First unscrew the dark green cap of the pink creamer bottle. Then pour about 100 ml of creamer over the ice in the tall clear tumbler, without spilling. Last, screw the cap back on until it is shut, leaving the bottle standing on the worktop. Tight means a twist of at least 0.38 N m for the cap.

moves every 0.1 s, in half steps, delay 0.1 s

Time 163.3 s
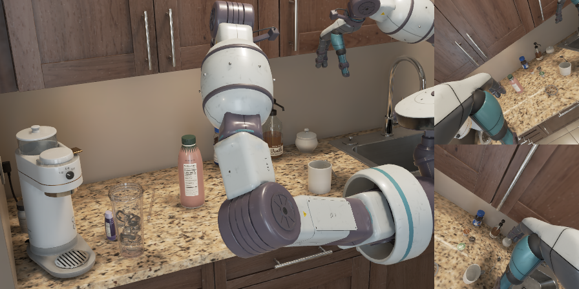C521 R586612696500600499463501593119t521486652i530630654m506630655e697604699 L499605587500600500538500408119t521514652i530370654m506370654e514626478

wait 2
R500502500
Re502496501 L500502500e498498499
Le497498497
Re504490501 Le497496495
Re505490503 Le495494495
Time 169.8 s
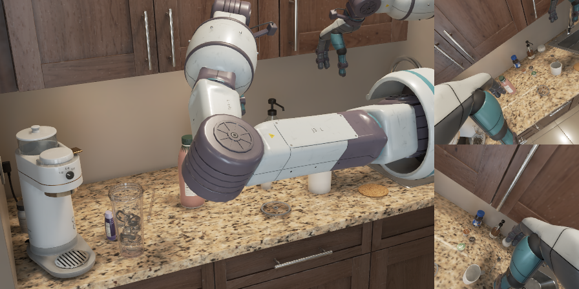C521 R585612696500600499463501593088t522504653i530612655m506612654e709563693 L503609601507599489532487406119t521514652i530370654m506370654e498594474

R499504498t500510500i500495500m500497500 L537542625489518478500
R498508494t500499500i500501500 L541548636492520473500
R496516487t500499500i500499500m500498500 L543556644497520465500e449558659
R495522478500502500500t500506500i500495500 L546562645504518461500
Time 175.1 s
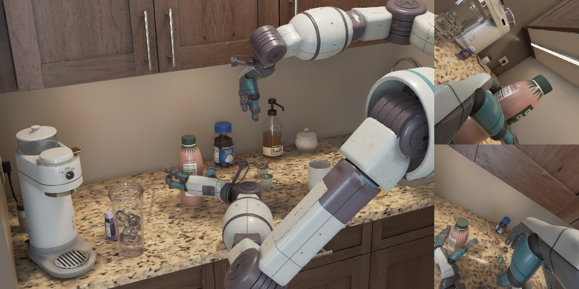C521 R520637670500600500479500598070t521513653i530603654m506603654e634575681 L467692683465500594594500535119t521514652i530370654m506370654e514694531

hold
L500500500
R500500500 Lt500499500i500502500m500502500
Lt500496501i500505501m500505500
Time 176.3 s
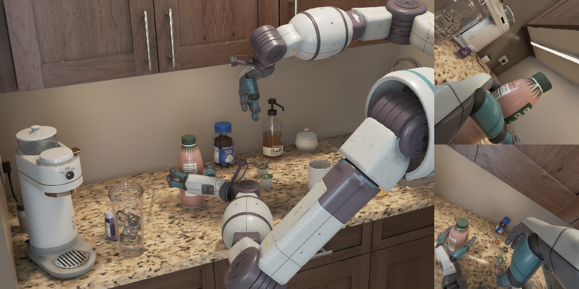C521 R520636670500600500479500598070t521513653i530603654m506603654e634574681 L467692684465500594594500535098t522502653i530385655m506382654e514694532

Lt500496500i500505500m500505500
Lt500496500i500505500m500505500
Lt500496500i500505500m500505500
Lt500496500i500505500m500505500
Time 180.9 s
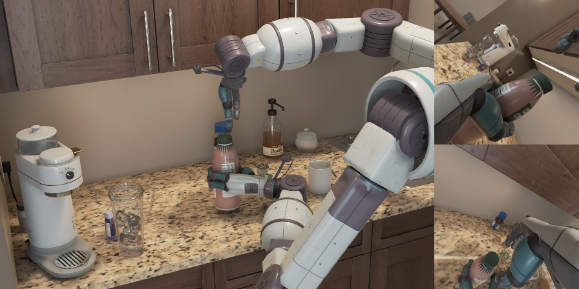C521 R503643668500600499510500599070t521513653i530603654m506603654e613580667 L496689672448500586586500552050t520474652i530402653m506405654e530706532

R491526499 L518516497
R498524501501502502500 L506514498
R500522500 L502510499
R502516499
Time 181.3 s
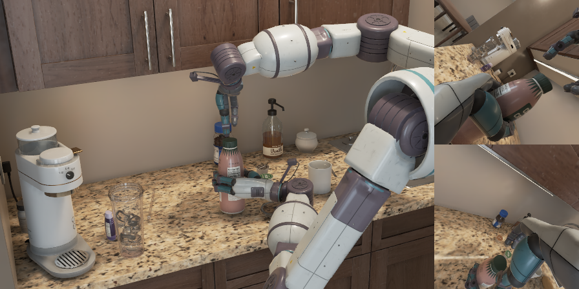C521 R502648668500600500512500599070t521513653i530603654m506603654e610583665 L499692671447499585585500553050t520474652i530402653m506406654e533709533

R499510498 L500500500497500499500
R500504500 L500500500
hold
hold
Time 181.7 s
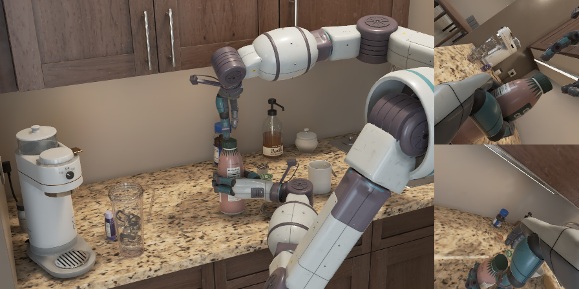C521 R502650668500600500512500599070t521513653i530603654m506603654e610584665 L499692671447500585585500553050t521474652i530402653m506406654e533709533

hold
R502506499t500504500i500496500m500497500
R500514500i500497500m500499500
R500526500t501518498i500489499m500494499 Lt508460488i499527496
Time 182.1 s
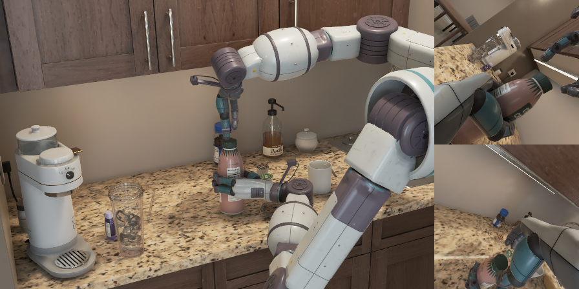C521 R502651668500600500512500599067t521514653i530601654m506602655e610584665 L499692671447500585585500553050t521474652i530402653m506406654e533709533

R498534501t500501500i500498500m500498500e498538507
R498540501t500507500i500495500m500496500e497554509
R500540500t499494501i500503501m500500501e499548509
R500528500e499526503 Le494496500
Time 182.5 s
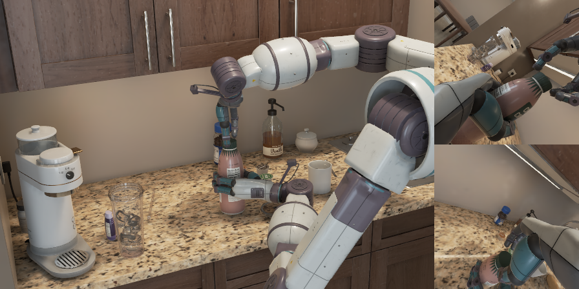C521 R501658668500600500512500599054t522522653i530595654m506598654e610591666 L499692671447500585585500553050t522474652i530402653m506406654e533709533

R500516500i500503500
R499506498t500498500
hold
R502500499
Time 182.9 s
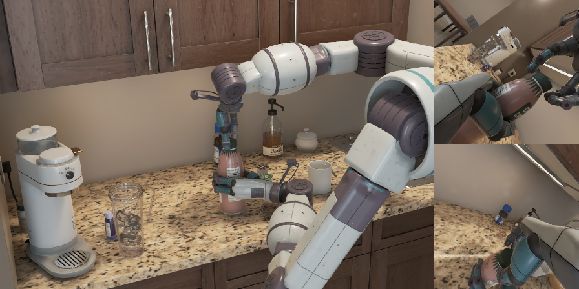C521 R501661668500600500512500599060t521518654i530598655m506599655e610595666 L499692671447500585585500553050t522474652i530402653m506406654e533708533

Rt500502500i500498500m500498500
Rt500506500i500495500m500494500
R500500500
Rt500505500i500495500m500494500
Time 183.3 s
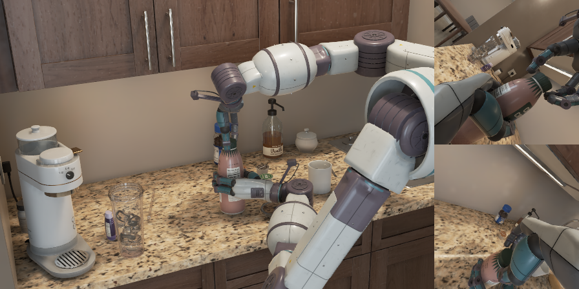C521 R501661668500600500512500599053t521521654i530595655m506595655e610595667 L499692671447500585585500553050t522474652i530402653m506406654e533708533

Rt500504500i500495500m500494500
Rt500504500i500495500m500494500
Rt500505500i500495500m500494500
Rt500499500i500495500m500494500
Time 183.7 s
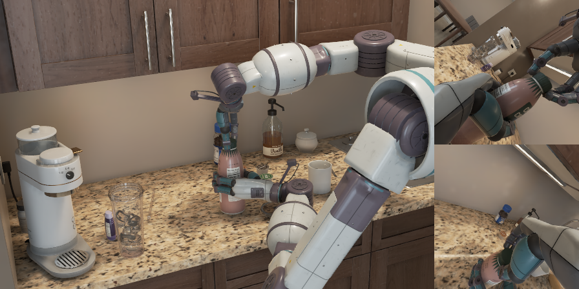C521 R501661668500600500512500599042t521526654i530589655m506587655e610595667 L499692671447500585585500553050t522474652i530402653m506406654e533708533

Ri500495500m500494500 Lt506460488m501514495
Ri500495500m500499499
Ri500495500
Ri500498500
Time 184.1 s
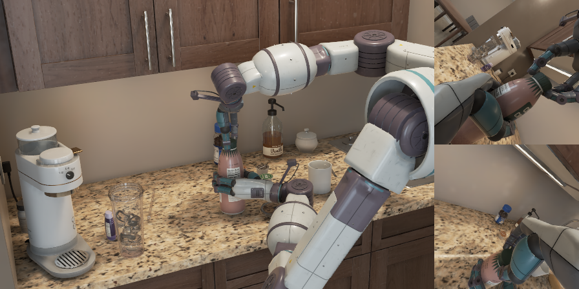C521 R501661668500600500512500599040t521524654i530583655m506584655e610595667 L499692671447500585585500553050t522474652i530402653m506406654e533708533

Rt502519496i500491497m500493498
Rt503535490i500481493m500487496
Rt505546484i500473490m500484495
Ri499473490
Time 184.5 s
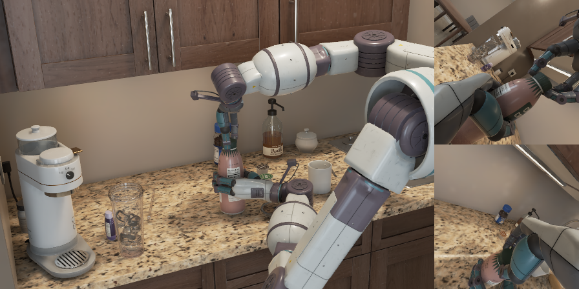C521 R501661668500600500512500599035t521527653i530582654m505582654e610595667 L499692671447500585585500553050t522474652i530402653m506406654e533708533

Rm501484494
Rt504537488i499477492m501486495
Rt504535489i499478492m501487495
Rt504539487i499475491m501485495
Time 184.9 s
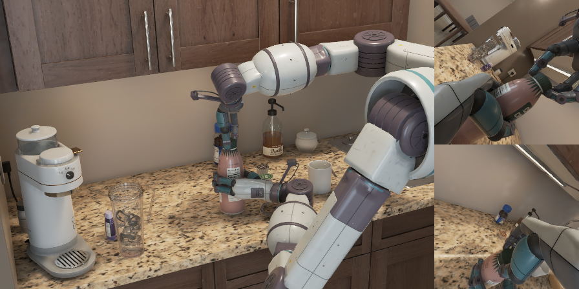C521 R501661668500600500512500599034t521528653i530582654m505582654e610595667 L499692671447500585585500553050t522474652i530402653m506406654e533708533

R500500500500496500500t505541486i499474491 L502498499500502500500
R500498500500488500500 L502498499500508500500
R502498499500474500500t505543485i499473490m502484494 L502498499498516501500
R501500497500456500500t502539487i499475491m502486495e537520539 L501498497498528501500
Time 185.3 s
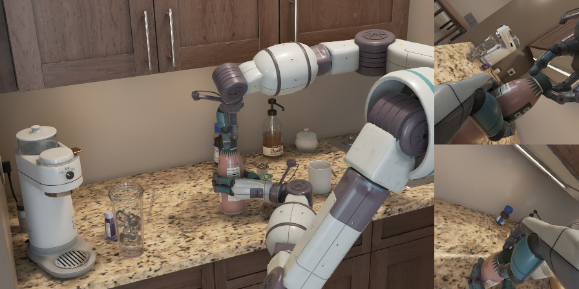C521 R501661668500600500507500600034t524528653i530582654m505581654e610594667 L499692672450500586586500550050t522474652i530402653m506406654e532708532

R499498498500434500500t500543484i500472489m501486494e555526554 L504498499498542501500t504461488
R499500498500416500500t496543484 L506500498500554500500
R498498501501402502500t491543484m501489495 L507500496498562501500
R500498500501396502500t488542485i499471489 L506502494498566501500t502467490i500524497m500505499e405378417
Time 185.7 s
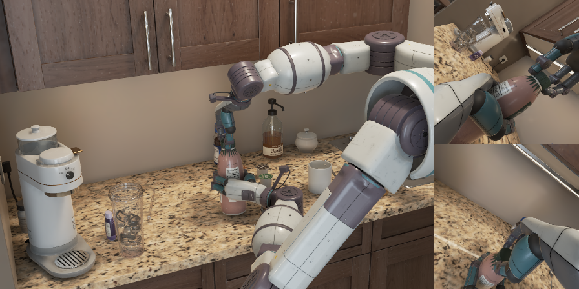C521 R501661667501600500461500592031t534529653i530583654m505577653e620597676 L500692672476499597597499524040t524469651i529404652m507413651e521698520

R501500502501396502500 L505502494499566503500e411376431
R501502504498400501500m502484493 L503502495499564503500
R501502504498408501500e554518533 L502502493499560503500
R501502504499416503500 L502502493500554500500
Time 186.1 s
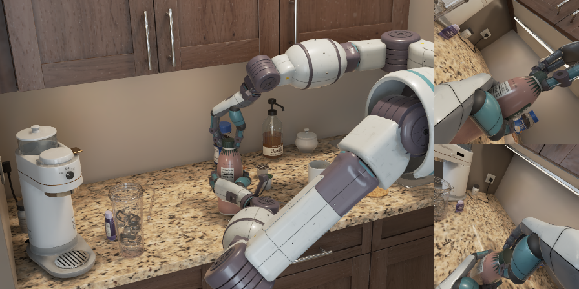C521 R501660667501600500411501545034t521528653i529581654m505582655e634599686 L503692672520500598598500480040t522469651i530404653m506413652e505676507

R501500504498432501500t500525494i500485496m501491497 L500502494500544500500
R501502504498454501500t500503500i500499500m500499500 L500502494498530501500
R502502506499474498500t500500499i500501500m500501500 L498502494499518503500
R501502504499488498500t499501499i499502500
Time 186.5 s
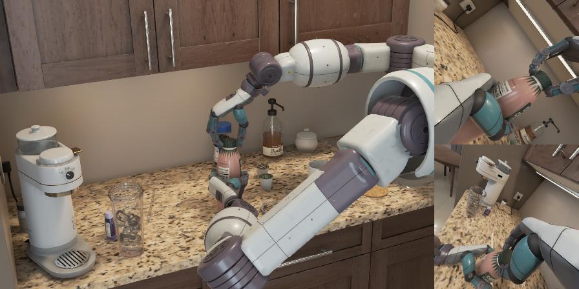C521 R501660667499600500400499505036t522525654i530582654m505582655e640603689 L504692671545500589589499455040t522469651i530404653m507413652e501669503

Rt499501499m500502500
Rt499500500i499500500
R501500502500506500500t499497500i500503500m500505500 L499502498500496500500
R501498502500520500500t498496500i500509500m500508500 L497502499500488500500
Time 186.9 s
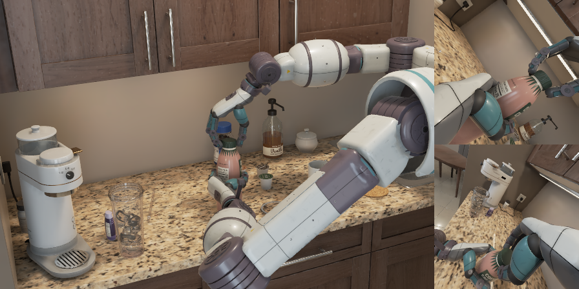C521 R501660667500600500400500501040t522524653i529585654m505584655e640604689 L504692671547500588588499453040t522469651i530404653m507413652e502670502

R501498502500540500500t499494500i501513500m500511500e494492495 L497500499500474500500
R498498501500564500500t500494500i501513500m500510500e484518490 L498500501500460500500
R497498499500580500500t500496500i500506500e470516484 L499500503500450500500
R498502501500592500500t500499500i500501500 L499502503498442501500
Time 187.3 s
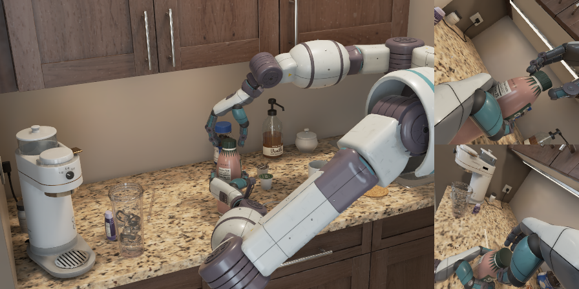C521 R501660667500600500406500534060t521518653i530599654m505596655e639604688 L503692671528499596596499472040t521469651i530404653m507413652e502670503

R498498501502598499500 L497500505498438501500
R498498501502604499500 L497500505498434501500
R498500501502606499500i500499500e414490439 L497500503500432500500
R498500501504602499500 L499500503499436498500
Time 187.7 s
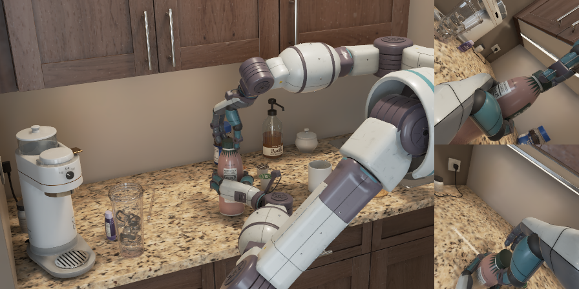C521 R501660667499600498449501586061t521518653i530599654m505598655e628602682 L501692672486500599599500514040t522469651i530404653m507413652e512687512

R498500501503594497500t500502500m500498500 L497500505499440498500
R500500500503572497500t501501500i500496500m500495500 L497500505500452500500
R500500500503548497500i500495500m500495500 L499500503500468500500
R500500500501526497500i500495500m500495500 L498500501500482500500
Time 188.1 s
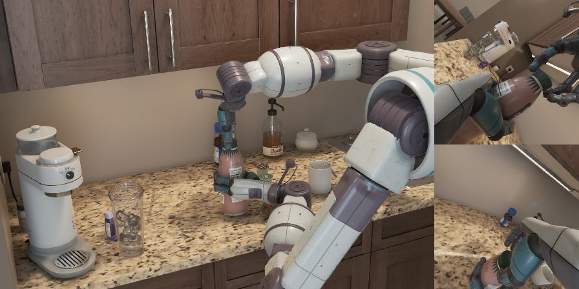C521 R501660668499600499505501600057t521518653i530596654m505595655e613602670 L499692671451500587587500549040t522469651i530404653m507413652e530706529

Ri500495500m500494500
Ri500495500m500494500
Ri500496500m500494500 L500500500
Ri500496500m500494500
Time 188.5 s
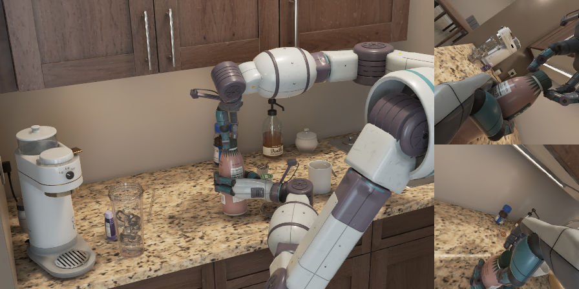C521 R501660668500600499512501599050t522518653i530590654m505587655e610603667 L499692671447500585585500553040t521469651i530404653m507413652e534709533

Ri500496500m500494500
R500500500502490499500i500496500m500494500 L500500500498506501500
R500500500502476499500i500496500m500494500e519502519 L500500500498516501500
R499498498500450500500i500496500m500499499 L502500499498532501500
